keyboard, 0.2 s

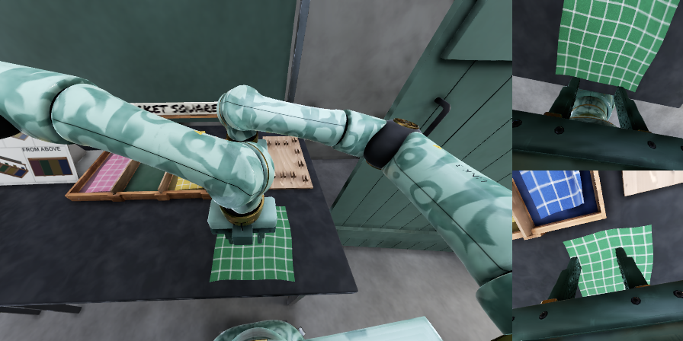R -30 372 317, 0 100 2, 100 -1 4, 50. L -23 373 150, 0 100 0, 100 0 2, 50. Base. Head -8 47. Camera 1315, 0 73 68, 100 0 0

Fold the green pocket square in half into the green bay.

B -21 -13 0.0
